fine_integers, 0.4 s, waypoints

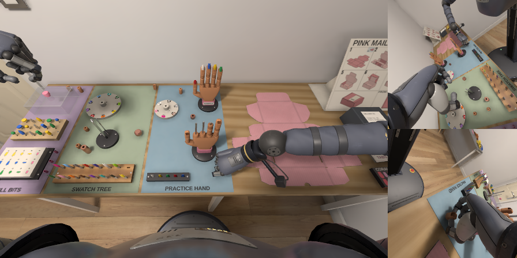R 331 -108 8, 24 9 -97, -38 93 -1, 6, tips 18 32 106, 18 61 108, 6 45 66, -10 41 59, -22 41 54. L 440 409 323, 0 0 -100, -9 100 0, 14, tips 17 -26 106, 17 -68 108, 7 -44 74, -10 -40 66, -21 -39 60. Base. Head 0 56. Camera 121 0 591, 56 0 -83, 0 -100 0
33133,-10838,815,-5563,28253,661,553,1787,3212,10609,1828,6077,10780,640,4452,6603,-992,4125,5938,-2175,4106,5359,44006,40950,32339,-1376,31349,-41,1444,1720,-2614,10617,1718,-6764,10755,662,-4354,7408,-984,-3998,6578,-2115,-3894,5960,0,0,0,-17,9781

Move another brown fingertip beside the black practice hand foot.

33122,-10863,768,-5558,28261,654,456,1782,3209,10613,1821,6080,10782,642,4453,6593,-1007,4076,6006,-2113,4023,5425,44005,40938,32344,-1376,31348,-40,1452,1714,-2661,10615,1715,-6765,10750,662,-4357,7420,-989,-3995,6565,-2089,-3888,5967,2,0,1,-15,9776
